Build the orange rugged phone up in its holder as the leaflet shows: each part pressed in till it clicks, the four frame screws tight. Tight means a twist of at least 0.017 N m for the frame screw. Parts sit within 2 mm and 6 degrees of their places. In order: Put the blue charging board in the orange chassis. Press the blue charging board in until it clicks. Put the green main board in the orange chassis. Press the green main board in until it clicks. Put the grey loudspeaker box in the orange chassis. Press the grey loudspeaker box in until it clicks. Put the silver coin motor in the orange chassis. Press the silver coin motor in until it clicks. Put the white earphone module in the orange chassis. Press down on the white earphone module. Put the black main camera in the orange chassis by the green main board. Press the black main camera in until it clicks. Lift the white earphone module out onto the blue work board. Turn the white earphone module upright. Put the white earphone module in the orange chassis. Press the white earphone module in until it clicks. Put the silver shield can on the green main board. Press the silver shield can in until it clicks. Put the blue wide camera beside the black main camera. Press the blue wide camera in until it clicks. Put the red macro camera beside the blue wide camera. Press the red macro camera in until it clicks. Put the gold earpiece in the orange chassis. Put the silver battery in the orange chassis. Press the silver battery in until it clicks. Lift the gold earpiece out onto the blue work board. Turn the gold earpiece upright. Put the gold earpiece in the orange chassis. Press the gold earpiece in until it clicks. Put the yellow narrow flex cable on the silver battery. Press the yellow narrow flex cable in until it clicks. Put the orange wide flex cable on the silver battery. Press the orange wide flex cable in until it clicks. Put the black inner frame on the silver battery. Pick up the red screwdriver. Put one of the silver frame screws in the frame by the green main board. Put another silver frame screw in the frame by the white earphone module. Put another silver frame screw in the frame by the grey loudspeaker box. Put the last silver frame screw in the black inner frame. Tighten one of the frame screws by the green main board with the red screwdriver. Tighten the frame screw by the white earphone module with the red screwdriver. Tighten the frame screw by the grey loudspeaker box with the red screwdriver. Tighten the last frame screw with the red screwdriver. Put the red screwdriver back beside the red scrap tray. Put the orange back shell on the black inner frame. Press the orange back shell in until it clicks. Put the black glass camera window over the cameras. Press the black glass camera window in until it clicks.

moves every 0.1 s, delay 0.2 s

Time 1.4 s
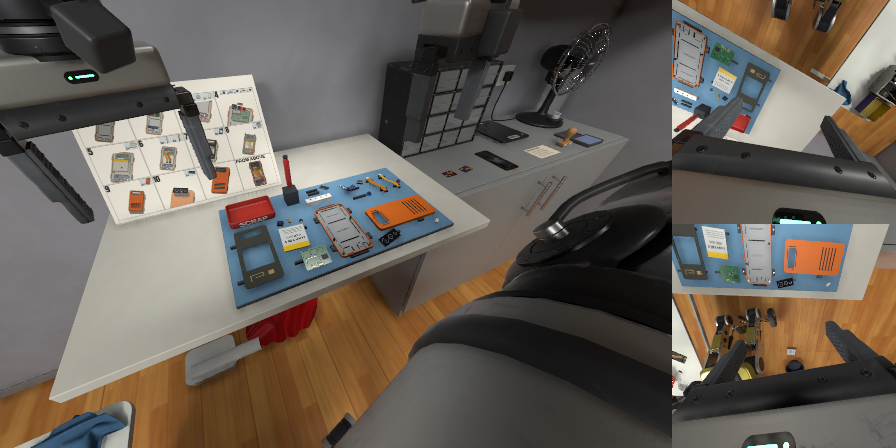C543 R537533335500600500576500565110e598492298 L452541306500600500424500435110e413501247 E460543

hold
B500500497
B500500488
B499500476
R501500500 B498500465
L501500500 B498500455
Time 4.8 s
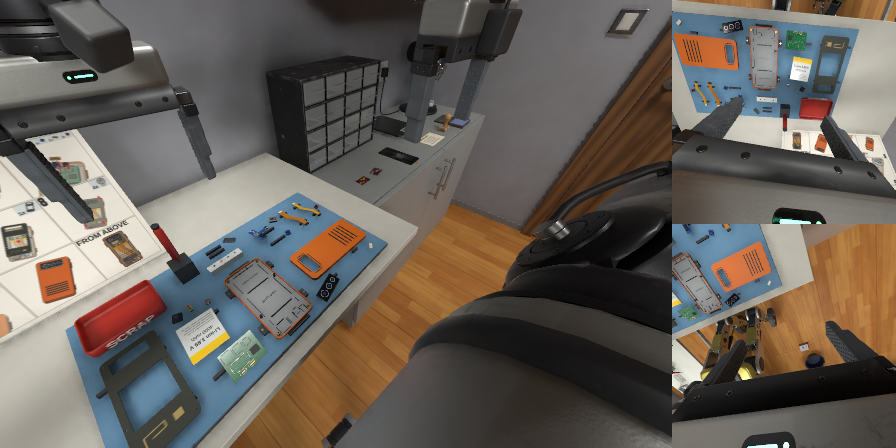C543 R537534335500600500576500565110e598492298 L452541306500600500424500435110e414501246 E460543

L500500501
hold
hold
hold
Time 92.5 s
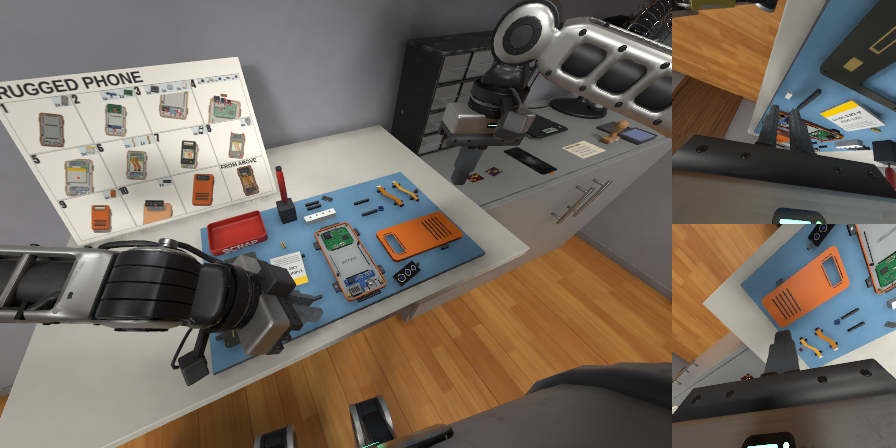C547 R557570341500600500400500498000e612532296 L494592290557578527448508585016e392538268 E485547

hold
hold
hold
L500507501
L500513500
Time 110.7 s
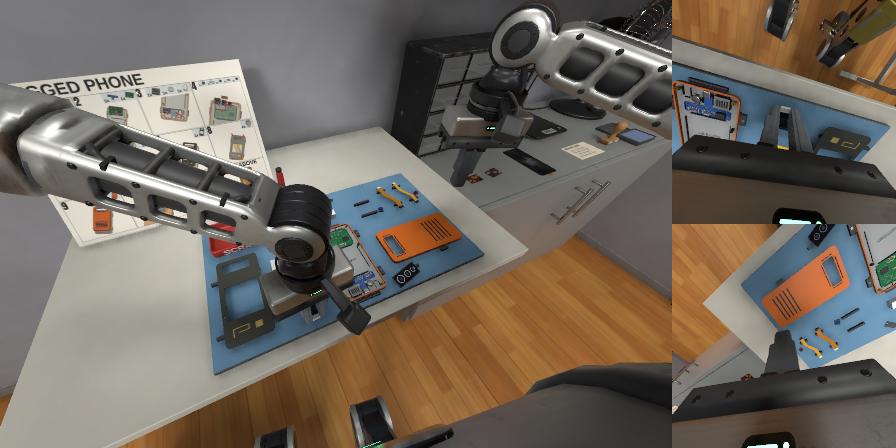C547 R557571341500600500400500498000e612532296 L493600291500600500412500453013e426517289 E485547

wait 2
L500498500
L500495500
L500491500
L501488500500502500500e501490498
L506487503500509500500
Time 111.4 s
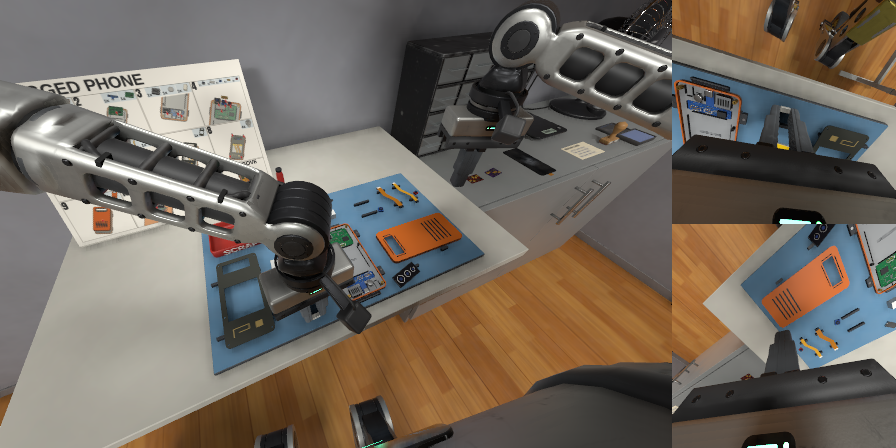C547 R557571341500600500400500498000e612532296 L493598291500600500412500453014e426516289 E485547

L513488506500517500500
L518491509500526500500
L520494510500533500500
L521496510500535500500
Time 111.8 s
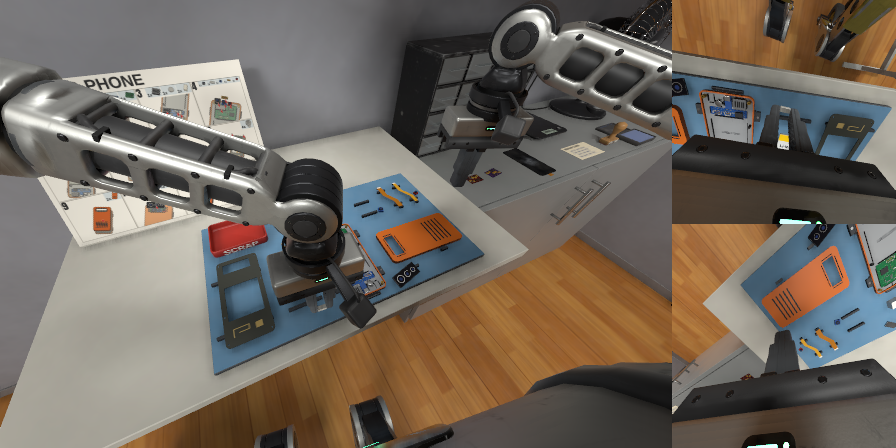C547 R557571341500600500400500498000e612532296 L497593293500600500404500470014e428513289 E485547

L521498510500535500500
L520500510500536500500e520504504
L519501510501536500500
L520502510501536500500
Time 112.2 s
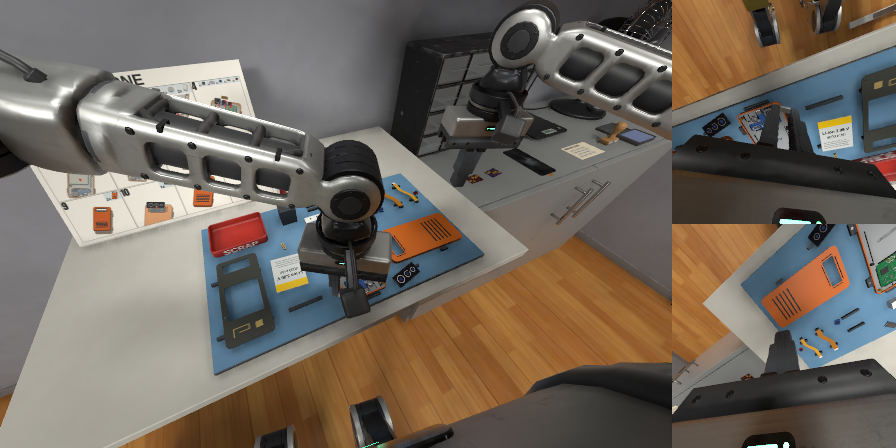C547 R557571341500600500400500498000e612532296 L506592297500600499403500523014e436516291 E485547

L521503510500536500500
L520504510500535500500
L519506510500533500500
L517508509500527500500
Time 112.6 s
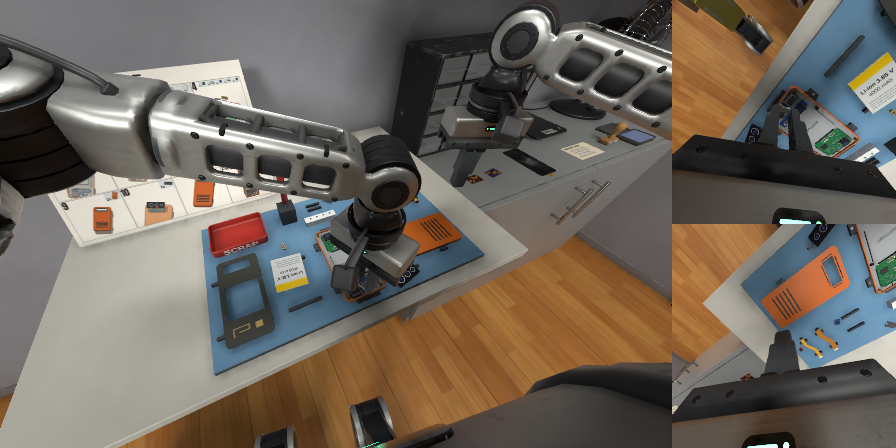C547 R557571341500600500400500498000e612532296 L515593302500600500429500570014e444520293 E485547

L514509506501519500500
L508505504501510499500
hold
hold
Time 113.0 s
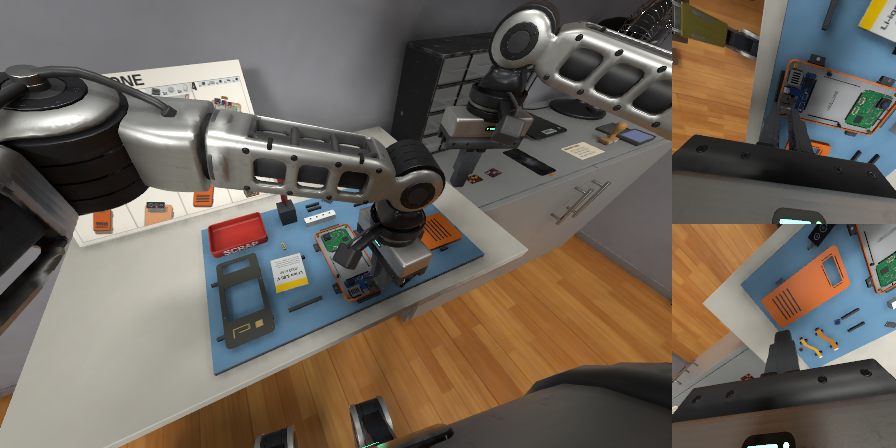C547 R557571341500600500400500498000e612532296 L522596305500600500458500591014e452525293 E485547

L499500500500500500500
hold
L500501499
L500503499e503498500
L500504499
L499504500
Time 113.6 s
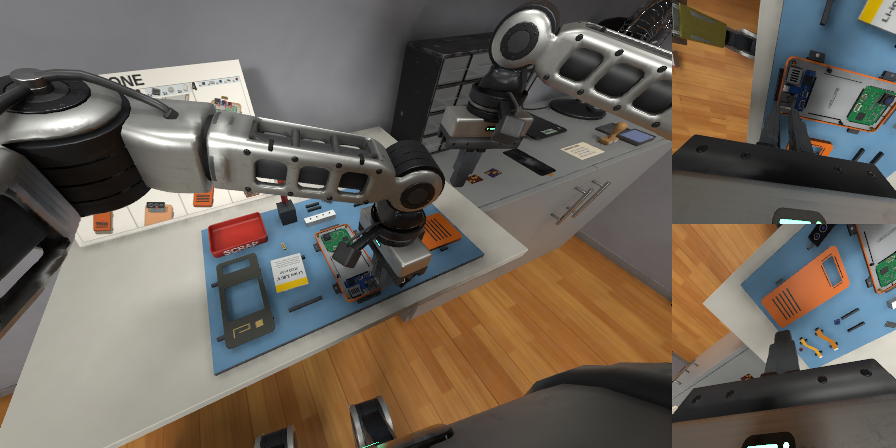C547 R557571341500600500400500498000e612532296 L522596305500600500459500591014e452525293 E485547

L500504500
L500503500
L500502500
L500502500
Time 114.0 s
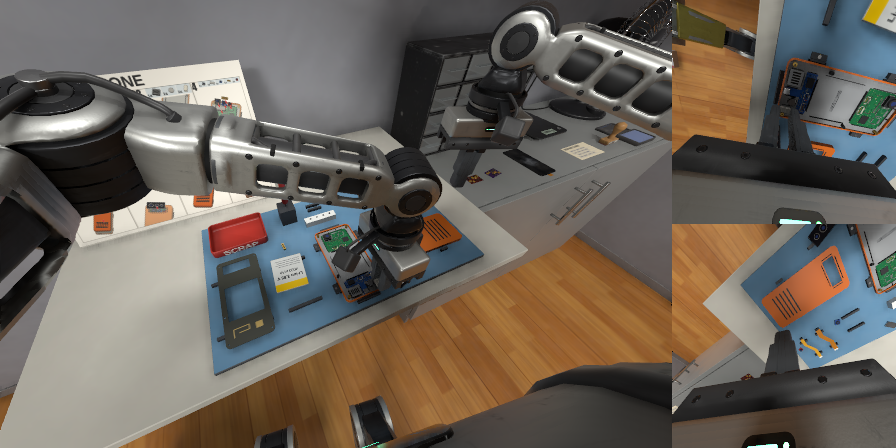C547 R557571341500600500400500498000e612532296 L522598305500600500459500591014e452525293 E485547

L500502500
L500502500
hold
hold
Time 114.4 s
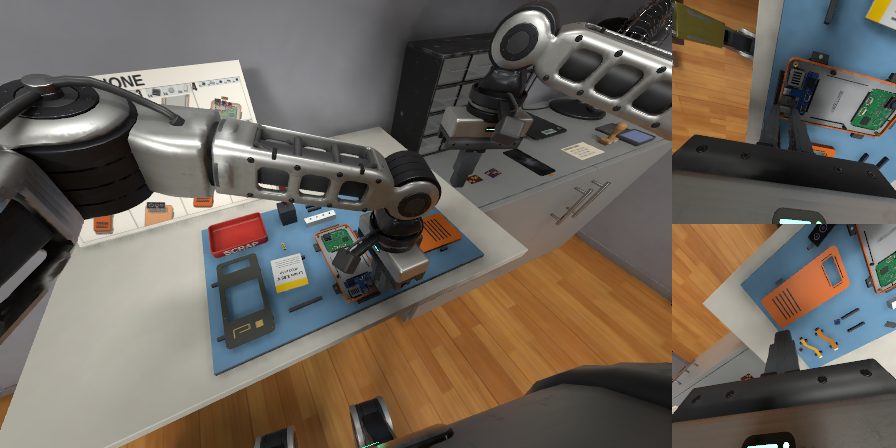C547 R557571341500600500400500498000e612532296 L522599305500600500459500591014e453526293 E485547

hold
L500500500500500500505
hold
hold
hold
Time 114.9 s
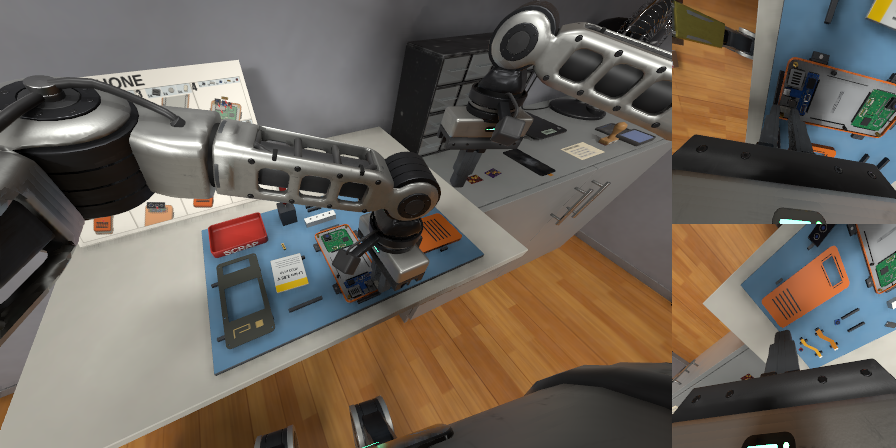C547 R557571341500600500400500498000e612532296 L522599305500600500459500591019e453526293 E485547

L500499500
L500496500
L500494500
L500494500
L500496500
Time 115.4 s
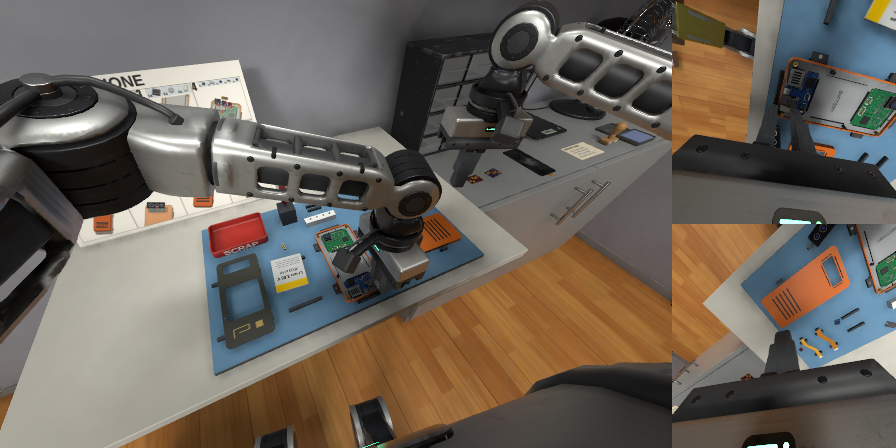C547 R557571341500600500400500498000e612532296 L522598305500600500459500591019e453526293 E485547

hold
hold
L500500500500501500481
hold
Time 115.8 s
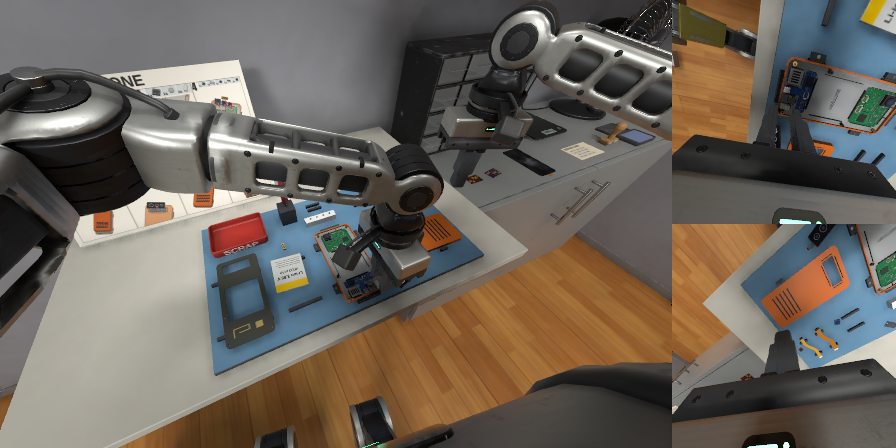C547 R557571341500600500400500498000e612532296 L522597305500600500459500591019e452525293 E485547

hold
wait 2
L497501499
L495501498
L494501497
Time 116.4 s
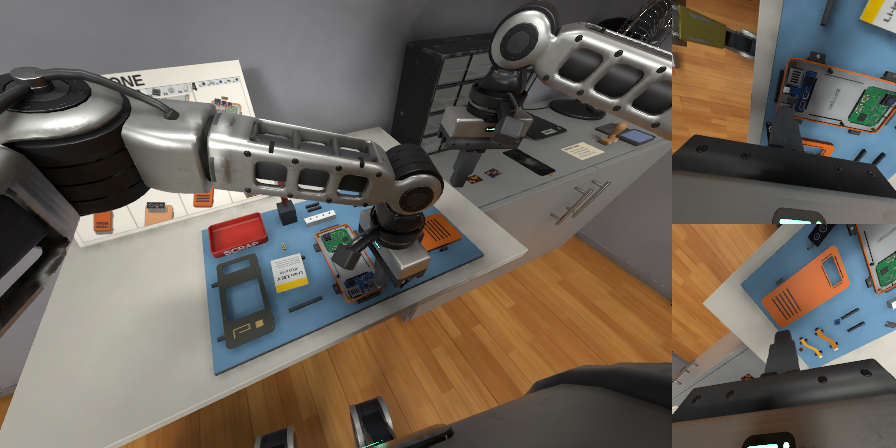C547 R557571341500600500400500498000e612532296 L522597305500600500460500592000e452525293 E485547

L494501497
L496502499
L498503500
L500504500
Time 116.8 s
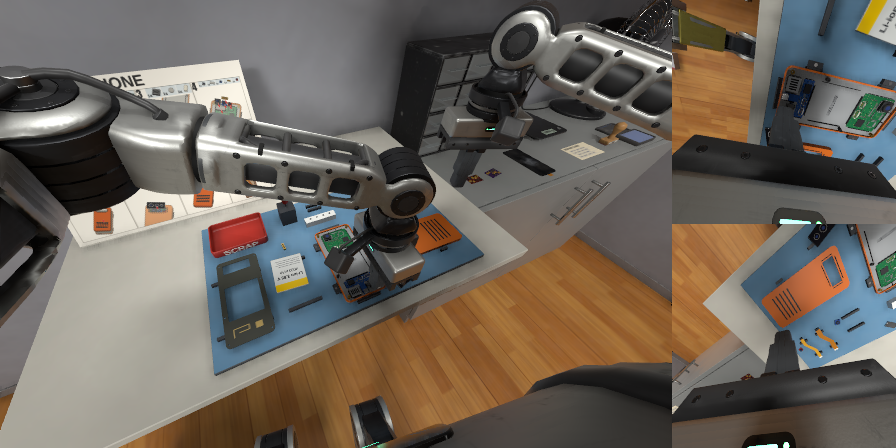C547 R557571341500600500400500498000e612532296 L519597304500600500460500592000e450525293 E485547

L500504500
hold
hold
L500504500
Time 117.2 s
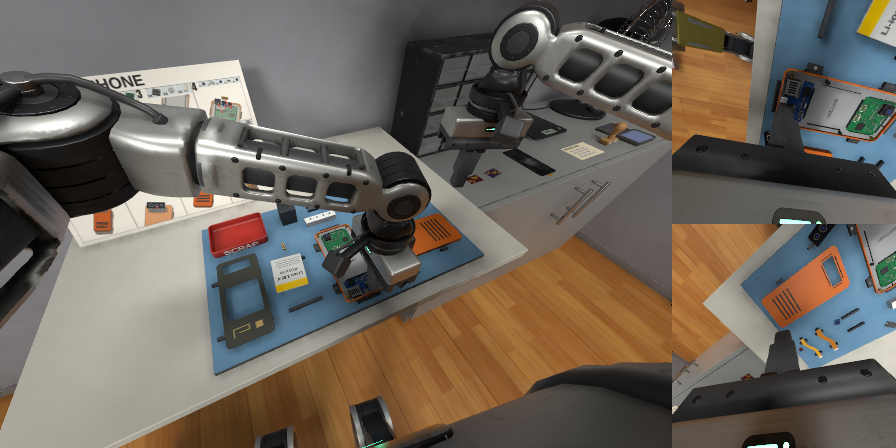C547 R557571341500600500400500498000e612532296 L519599304500600500460500592000e449526293 E485547

L500507500
L500511499
L500514499
L500514499
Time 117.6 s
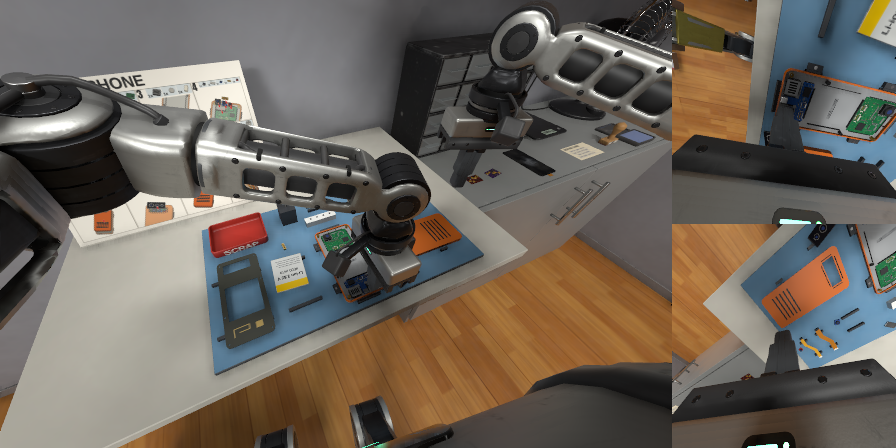C547 R557571341500600500400500498000e612532296 L519599304501600500460500592000e450526294 E485547

L500513499499500501500
L500508499
L500504499
L500503499
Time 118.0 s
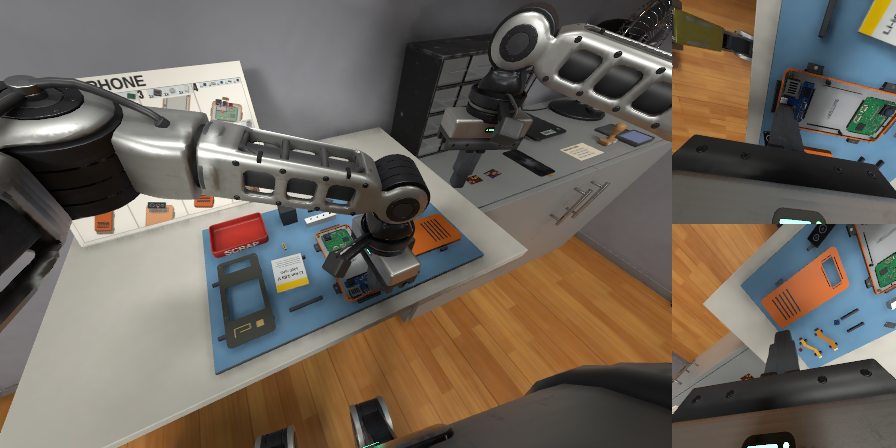C547 R557572341500600500400500498000e612532297 L519599305501600501460500591000e450526294 E485547

hold
hold
hold
L500498499
L501494500500500500520
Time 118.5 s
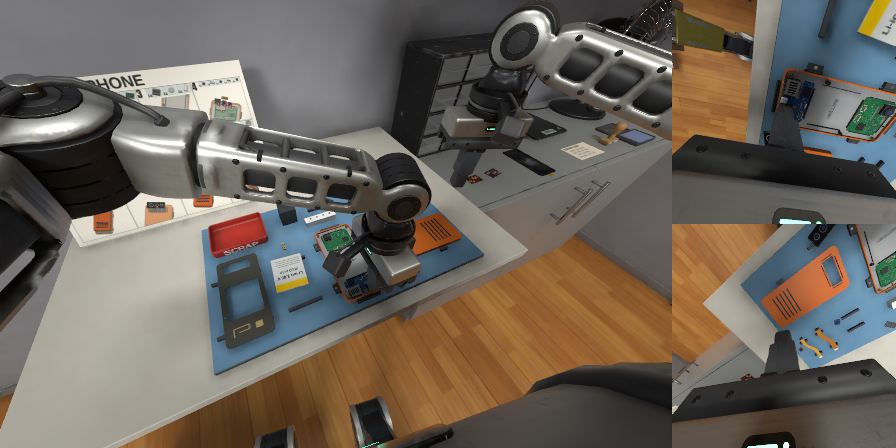C547 R557571341500600500400500498000e612532296 L519599304500600500460500591000e450526293 E485547

L505494502
L510496504e510495499
L508499503e509496499
L503501501e504501500
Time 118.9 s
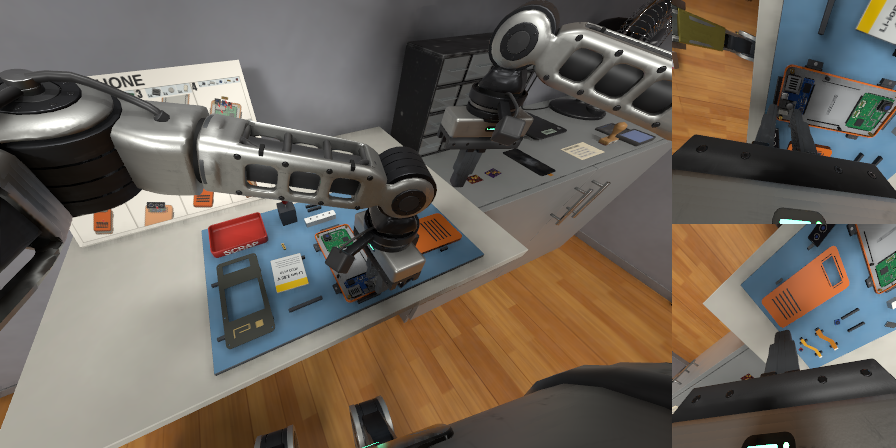C547 R557571341500600500400500498000e612532296 L520597304500600500460500591020e450525293 E485547

L500503500
L500505500
L500506500
L500505500
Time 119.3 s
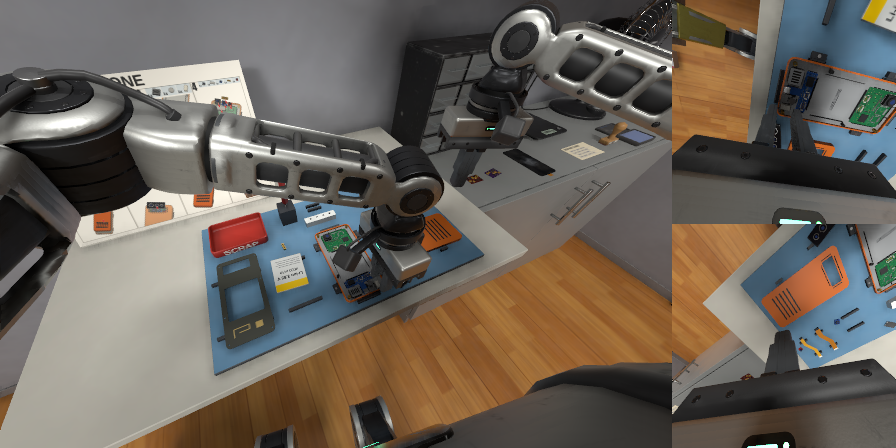C547 R557571341500600500400500498000e612532296 L522598305500600500460500591020e453525293 E485547

hold
hold
L499500500500500500496
hold
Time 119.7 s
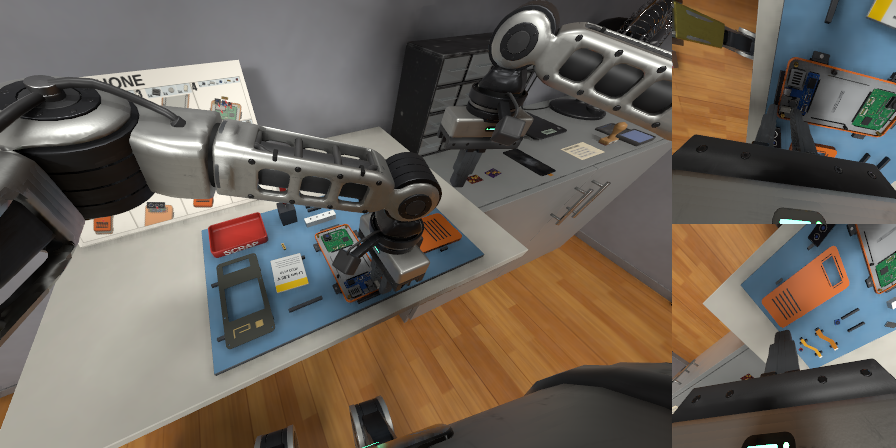C547 R557571341500600500400500498000e612532296 L522599305500600500460500591020e453526293 E485547

hold
L500500501500500500497
hold
L500500500500500500497
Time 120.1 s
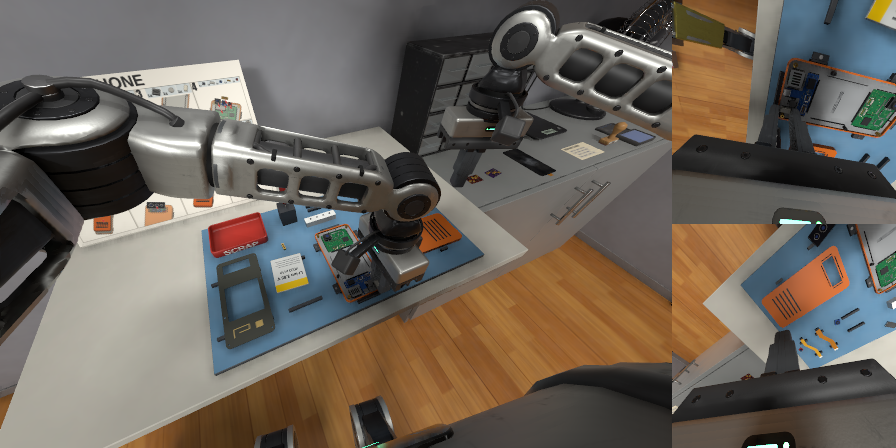C547 R557571341500600500400500498000e612532296 L521599305500600500460500591014e452526293 E485547

hold
hold
L500500500500500500496
L500500500500500500509
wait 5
L500499500
hold
hold
hold
L500500500500500500510
L500500500500500500505
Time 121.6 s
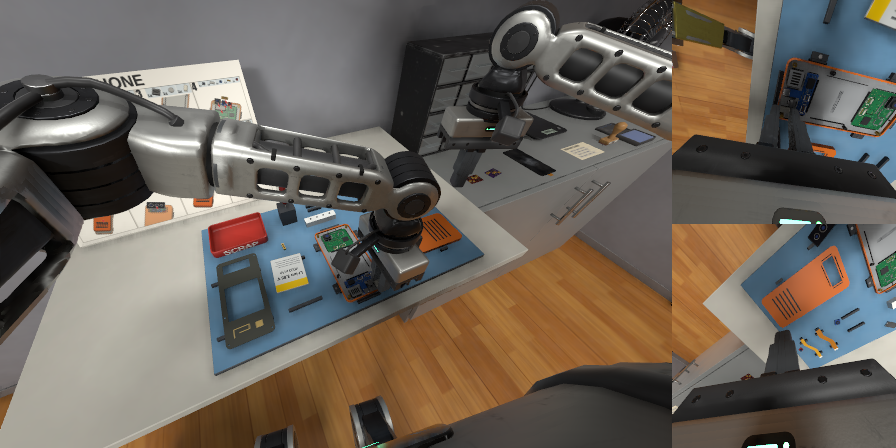C547 R557571341500600500400500498000e612532296 L521599305500600500460500592014e452526293 E485547

L500498500
L500494500
L500490500
L500489500
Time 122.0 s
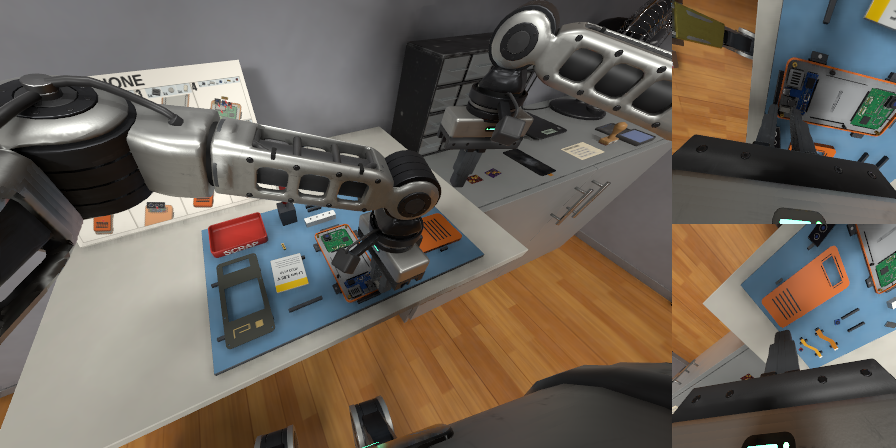C547 R557571341500600500400500498000e612532296 L521599305500600500460500592019e452526293 E485547

L501493500
hold
L500499499
hold
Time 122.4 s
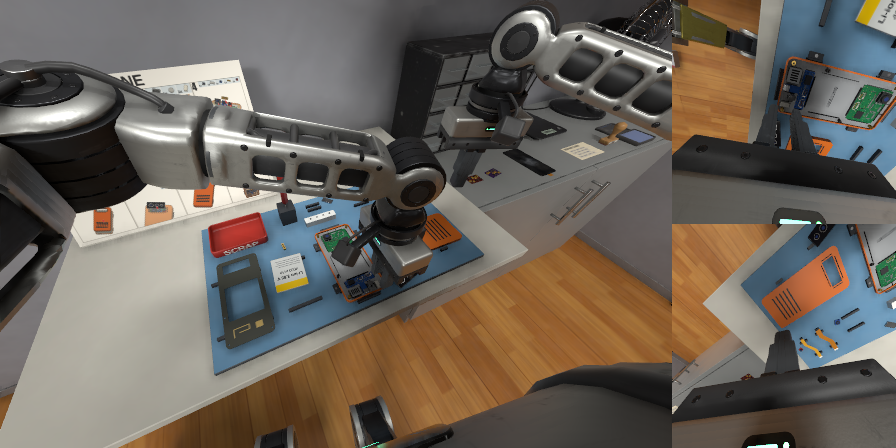C547 R557571341500600500400500498000e612532296 L522595305500600500460500592019e452524293 E485547

L500500500
R498500501 L498499500
R485499505500502500500 L487492499
R470499510500505500535 L472483498
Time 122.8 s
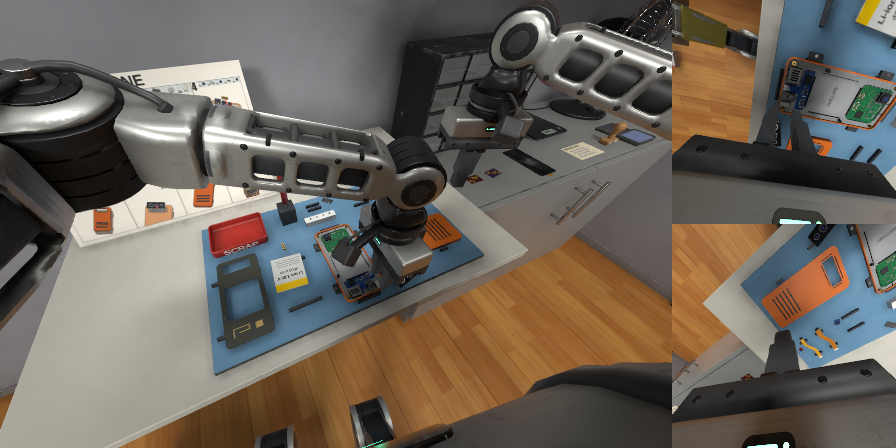C547 R557571341500600500400500498000e612532296 L522595305500600500460500592019e452524293 E485547

R456506515500508500500 L457476497e457480495
R447514518500510500500 L447474495e447478490
R443519519500512500500 L443475494
R444522518500512500500 L441476493
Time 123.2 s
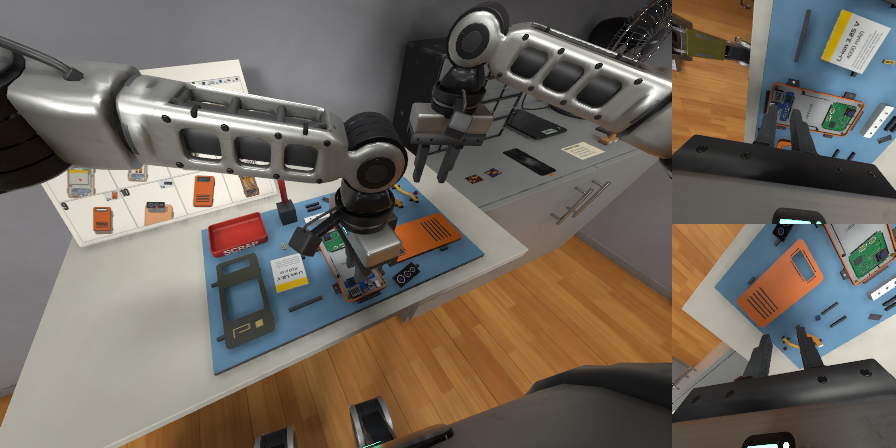C547 R543573346500600500400500507035e603533305 L507586304500600501460499592019e440518292 E485547

R445524518501512500500 L440478494499500501500
R445525518501511500500 L440479494e447490470
R447526518501511501500 L440482494e449492465
R450526517501510501500 L442486494
